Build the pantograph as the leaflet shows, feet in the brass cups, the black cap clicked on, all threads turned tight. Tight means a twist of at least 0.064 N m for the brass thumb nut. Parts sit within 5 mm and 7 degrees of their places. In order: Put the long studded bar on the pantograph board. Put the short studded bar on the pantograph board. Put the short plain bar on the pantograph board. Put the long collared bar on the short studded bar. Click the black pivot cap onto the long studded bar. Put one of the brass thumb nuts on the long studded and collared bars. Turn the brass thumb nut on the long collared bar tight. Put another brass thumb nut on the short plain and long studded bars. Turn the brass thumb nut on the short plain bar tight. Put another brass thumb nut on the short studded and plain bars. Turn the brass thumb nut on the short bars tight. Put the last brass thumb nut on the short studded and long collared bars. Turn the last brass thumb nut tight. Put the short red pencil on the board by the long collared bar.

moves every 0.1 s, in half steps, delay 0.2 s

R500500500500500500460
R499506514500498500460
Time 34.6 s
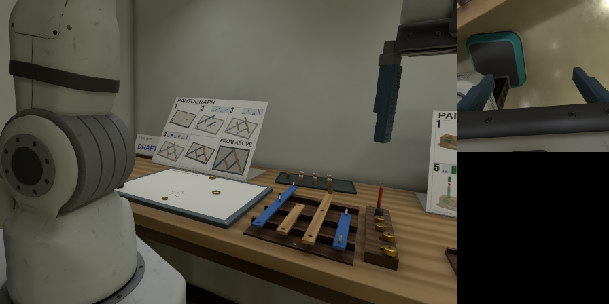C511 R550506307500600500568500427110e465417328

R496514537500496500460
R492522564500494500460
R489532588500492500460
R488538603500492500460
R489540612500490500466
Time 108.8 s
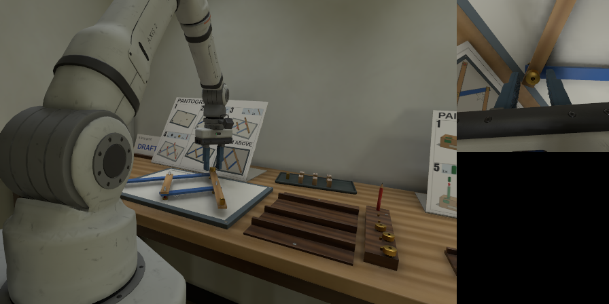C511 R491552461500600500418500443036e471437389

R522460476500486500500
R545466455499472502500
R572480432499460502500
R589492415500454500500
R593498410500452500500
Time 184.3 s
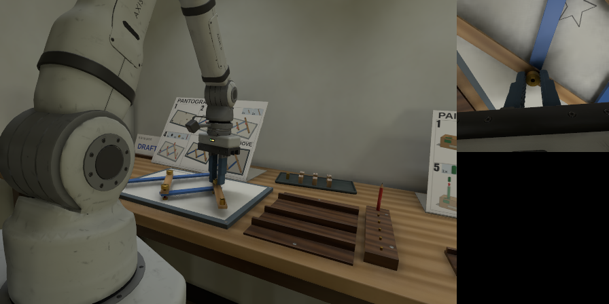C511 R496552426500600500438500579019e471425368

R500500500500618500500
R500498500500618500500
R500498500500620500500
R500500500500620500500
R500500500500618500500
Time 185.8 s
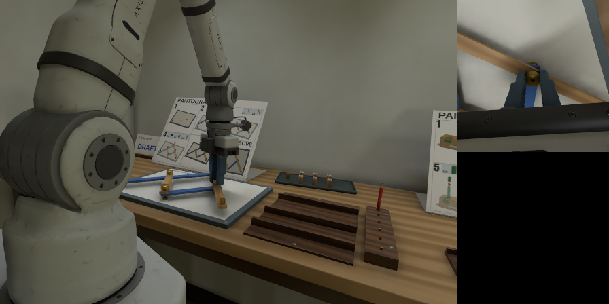C511 R496553426500600500535500406019e471425368

R500498500500618500500
R500498500500618500500
R500500500500618500500
R501500498498618499500
R501500498498618499500
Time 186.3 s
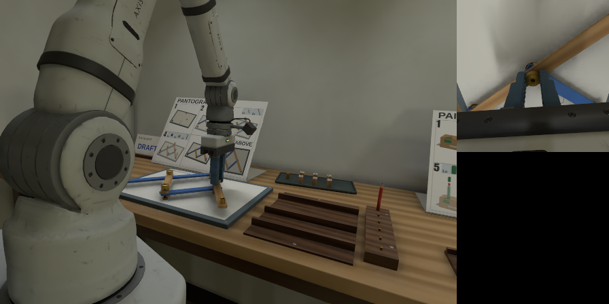C511 R496553426500600500431500428019e471425368

R500498500500618500500
R498498499501618498500
R498498499500592500500
R500500500500544500500
R501500498500512500500
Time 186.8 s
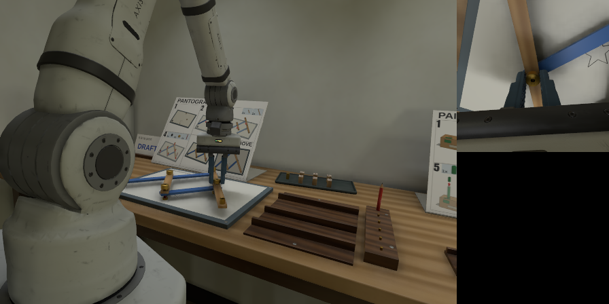C511 R495552426500600500401500512019e471425368

hold
R500498500
hold
R500498500498500499510
R500500500500500500508
hold
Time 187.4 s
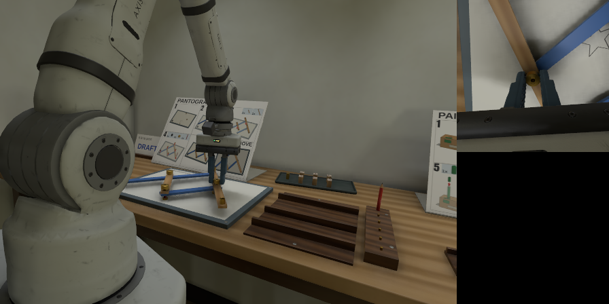C511 R496552426500600500402500518019e471425368

hold
hold
hold
R500498500500472500500
R500498500500426500500
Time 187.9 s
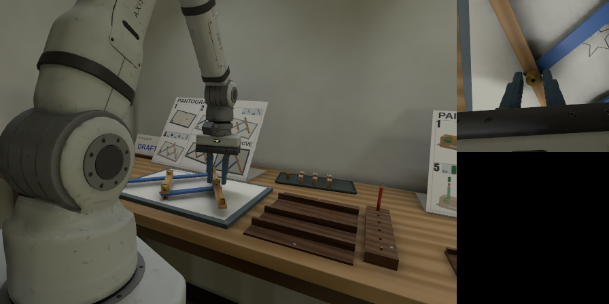C511 R496553426500600500401500515027e471425368

R500500500500394500500
R500500500500382500500
R498500499500382500500
R498500499500382500500
R500500500500382500500
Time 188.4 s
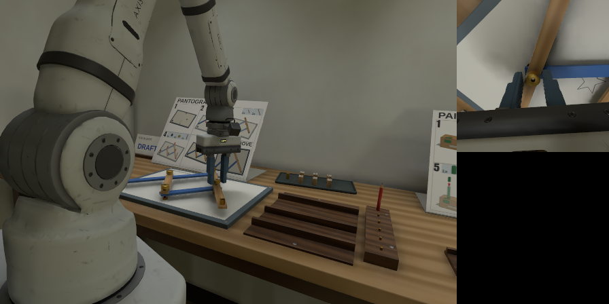C511 R496552426500600501427501432027e471425368

R502500501497382501500
R500500500498382499500
R500500500500380500500
R501498498499380502500
R501500498499382502500
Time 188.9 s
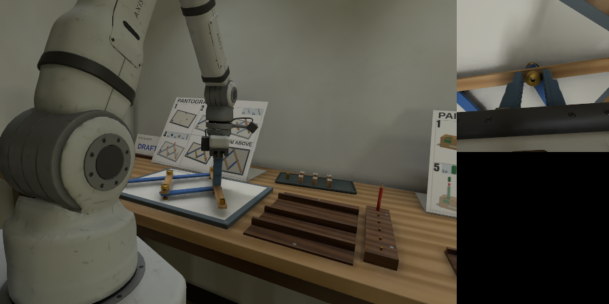C511 R496553426500600500529500404027e471425368

R500500500500382500500
R498500499500382500500
R500500500500382500500
R500500500500382500500
R500500500500382500500
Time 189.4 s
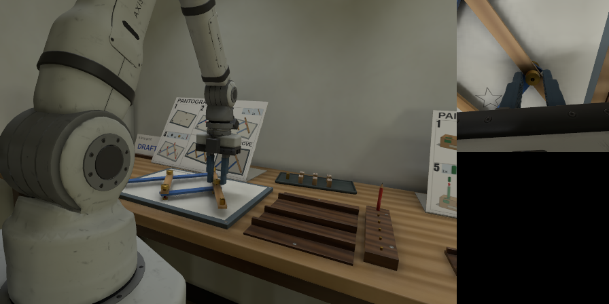C511 R496553426500600500599500484027e471425368

R500498500500382500500
R500498500500380500500
R500500500500380500500
R500500500500382500500
R500500500499382502500
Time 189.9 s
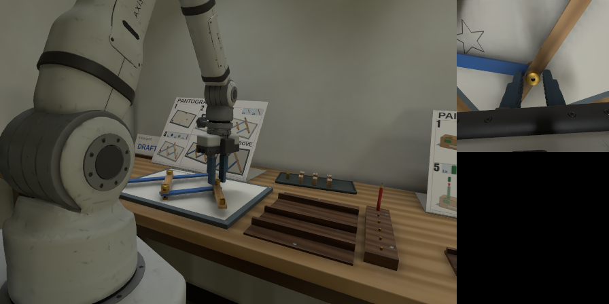C511 R496552426500600500557500582027e471425368

R500500500500382500500
R500500500500382500500
R500498500500382500500
R500500500500382500500
R500500500500408500500
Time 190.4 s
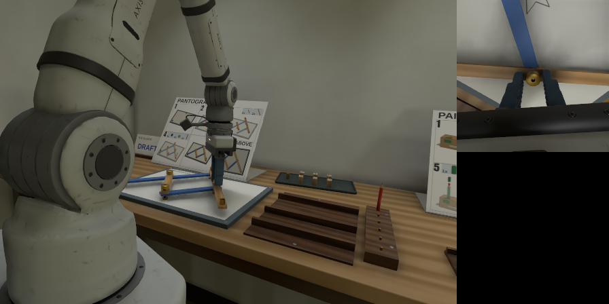C511 R496552426500600500442500581027e471425368

R500500500500456500500
hold
hold
R500500500500500500487
hold
hold
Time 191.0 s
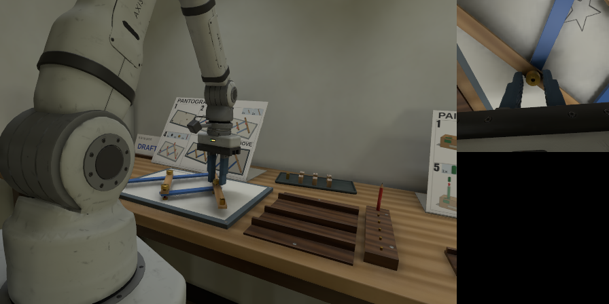C511 R496553426500600500420500560027e471425368

hold
R498500499500508500500
R498500499500550500492
R501500498500594500500
R501500498500614500500
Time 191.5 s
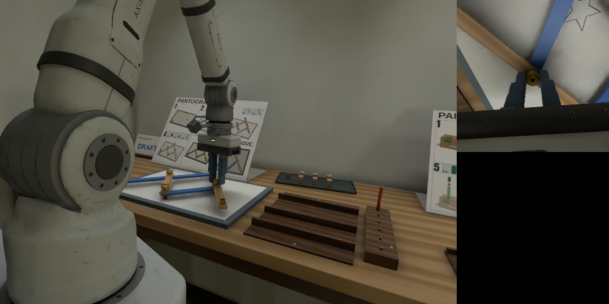C511 R496553426500600500430500571019e471425368

R500500500500618500500
R500500500500618500500
R500498500500618500500
R500498500500618500500
R500500500500618500500
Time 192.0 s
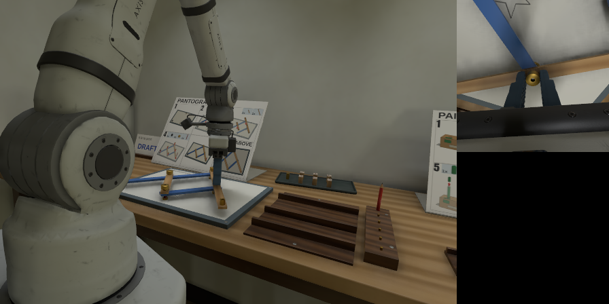C511 R496552426500600500532500595019e471425368

R500500500498618499500
R500500500498620499500
R500500500501620498500
R500498500501618498500
R500498500500618500500
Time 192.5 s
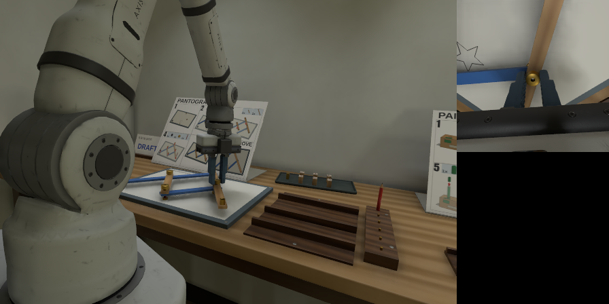C511 R496553426500600500599500512019e471425368

R500500500500618500500
R500500500500618500500
R498500499500618500500
R500498500500618500500
R501498498500618500500
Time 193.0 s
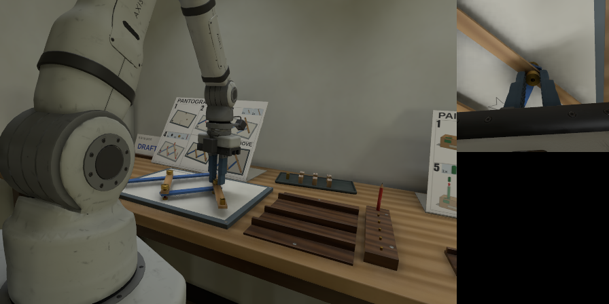C511 R496553426500600500564500423019e471425368

R501500498500618500500
R500500500500618500500
R500500500500620500500
R500498500500620500500
R501498498500618500500
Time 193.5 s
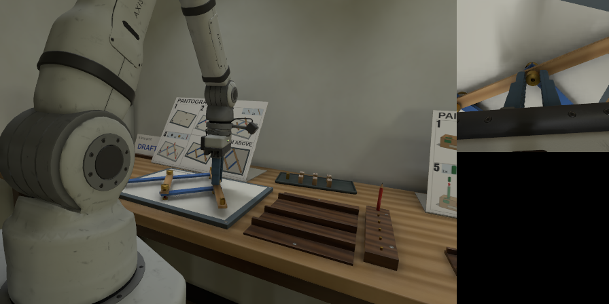C511 R496553426500600500459500409019e471425368

R501498498500618500500
R500500500498618499500
R500500500498610499500
R500500500500568500500
R498498499500524500500
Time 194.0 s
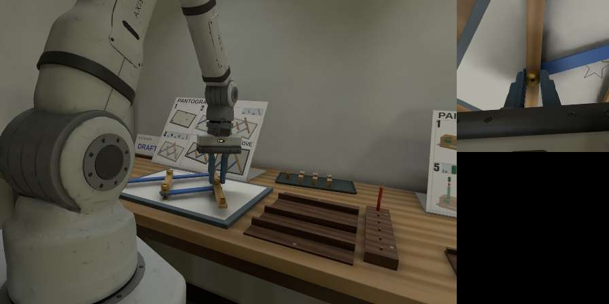C511 R496553426500600500400500506019e471426368

hold
hold
R500500500500500500500
R500500500500500500510
R500500500500500500508
hold
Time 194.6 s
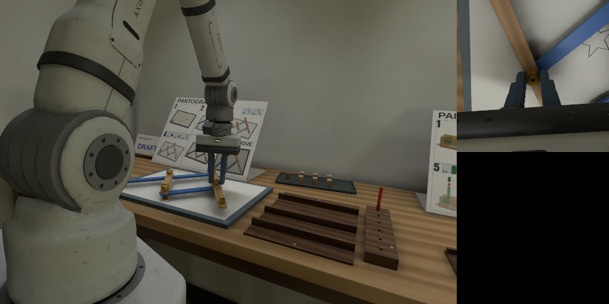C511 R496553426500600500401500517019e471425368

hold
R501498498500492500500
R501498498500452500500
R500500500500410500500
R500500500500390500500
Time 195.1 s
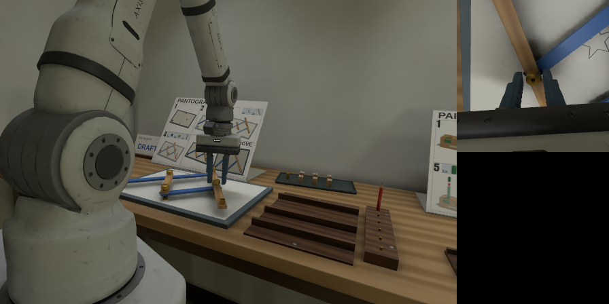C511 R496552426500600500400500492027e471425368

R500500500500386500500
R500500500499384502500
R500500500499384502500
R500500500500386500500
R500498500500386500500
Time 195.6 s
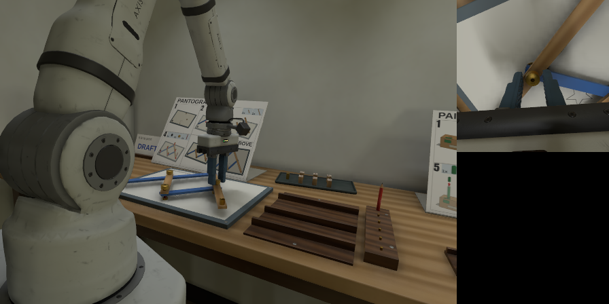C511 R496553426500600500460500408027e471425368

R500498500500386500500
R500500500499394502500
R500500500499434502500
R500500500500476500500
hold
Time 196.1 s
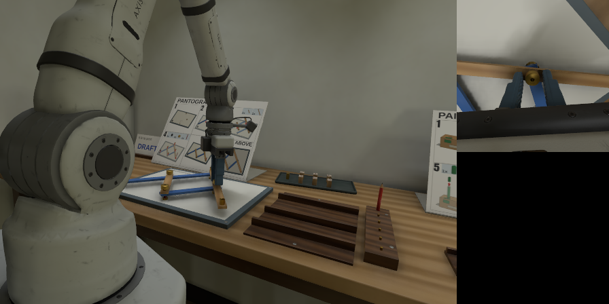C511 R496552426500600500540500408027e471425368

hold
R500500500500500500487
hold
hold
hold
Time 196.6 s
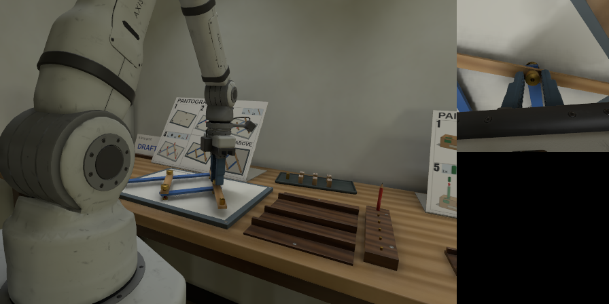C511 R496552426500600500542500409020e471425368

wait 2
R500500500500508500490
R500500500500544500500
R500500500500580500500
R500500500500596500500
R500500500500600500500
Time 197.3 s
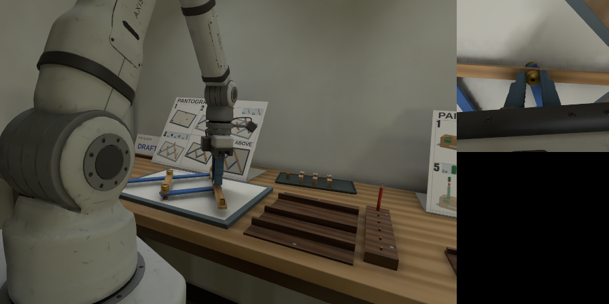C511 R496552426500600500502500400019e471425368

R500500500501602498500
R500500500501602498500
R500500500501600498500
R500500500500594500500
R500500500500558500500
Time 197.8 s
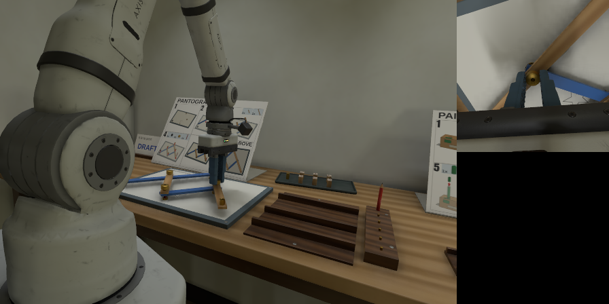C511 R496553426500600500420500440019e471425368

R500500500500520500500
hold
hold
R500498500500502500515
hold
hold
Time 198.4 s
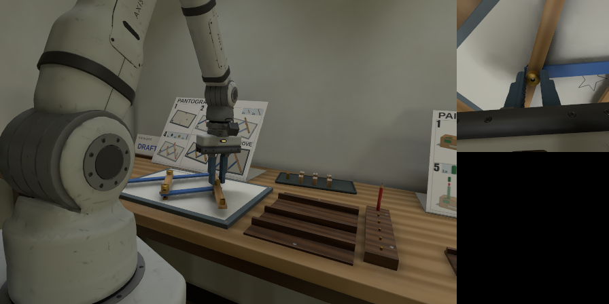C511 R496553426500600500411500454019e471425368

R500500500
hold
hold
hold
hold
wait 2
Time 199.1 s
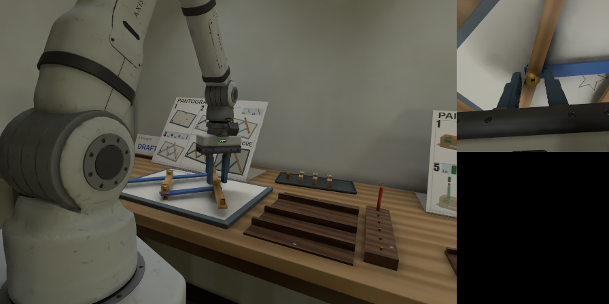C511 R496552426500600500411500455034e471426368

R503488499500494500500
R510468497500486500500
R526458495500460500500
R547462490500426500500
R565472487500402500500
R572480485500394500500
